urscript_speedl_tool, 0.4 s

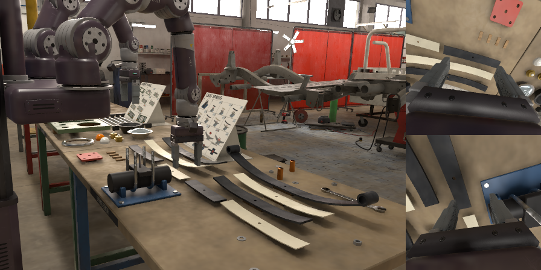R -46 322 1104, 0 100 -1, -90 -1 -43, 66. L -300 160 1472, -1 100 -1, -61 0 80, 94. Base. Camera 425, 0 20 98, 100 -2 0

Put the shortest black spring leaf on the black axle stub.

speedl(in_tool([-0.061, -0.017, 0.075, 0.00, 0.00, -0.32]), a=5) # right
rq_move(84) # right
speedl(in_tool([0.000, 0.001, 0.000, 0.00, 0.00, 0.00]), a=5) # left
rq_move(0) # left
set_base([0.000, 0.000, 0.000])
